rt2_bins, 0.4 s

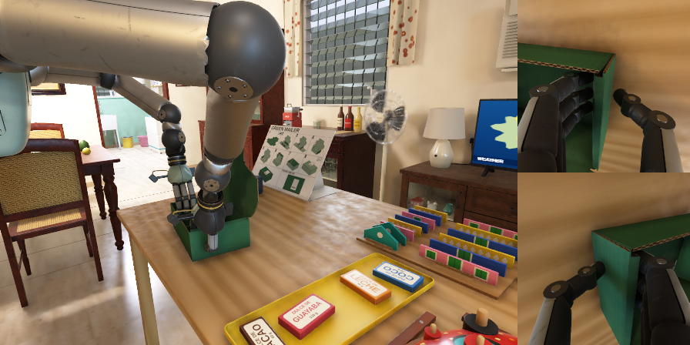R 438 -88 41, 7 43 -90, 13 89 43, 4, tips 0 -6 143, 23 15 146, 0 15 146, -23 15 145. L 478 161 57, -2 -22 -98, 16 96 -22, 24, tips 0 22 145, 23 -20 147, 0 -20 146, -23 -20 147. Base. Camera 151 -751 411, 55 80 -25, 82 -58 -4

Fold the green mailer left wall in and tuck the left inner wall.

0 128 128 128 128 128 128 255 128 128 128 128 128 128 128 128 128 128 128 128 127 127 121 143 126 128 211 128 128 128 128 128 128 128 128 128 128 128 128 128 128 128
